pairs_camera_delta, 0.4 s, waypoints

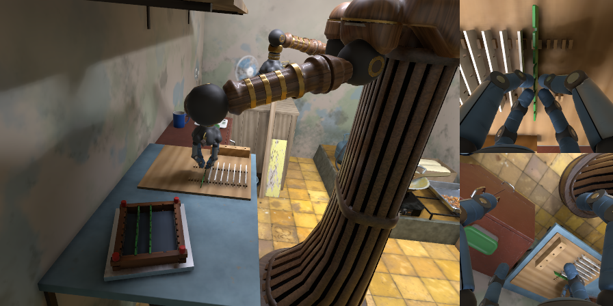R 209 -318 1564, -8 90 43, -22 40 -89, 157, tips 0 -89 179, 89 0 179, 0 88 179, -88 0 179. L -107 44 1273, -8 90 43, -75 23 -62, 17, tips 0 18 179, 18 0 179, 0 -18 179, -18 0 179. Base. Camera 665, 8 -90 -43

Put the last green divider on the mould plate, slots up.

R: position x=+0 y=+0 z=+0 grip=+1 thumb thumb_x=+0 thumb_y=+0 thumb_z=+0 index index_x=+0 index_y=+0 index_z=+0 middle middle_x=+0 middle_y=+0 middle_z=+0 ring ring_x=+0 ring_y=+0 ring_z=+0 | L: position x=-2 y=+22 z=+11 rotation rx=-0.1 ry=+0.5 rz=+0.2 grip=-1 thumb thumb_x=+0 thumb_y=+0 thumb_z=+0 index index_x=-1 index_y=+0 index_z=+0 middle middle_x=+0 middle_y=+1 middle_z=+0 ring ring_x=+1 ring_y=+0 ring_z=+0 | base forward=+0 left=+0 turn_left=+0.0
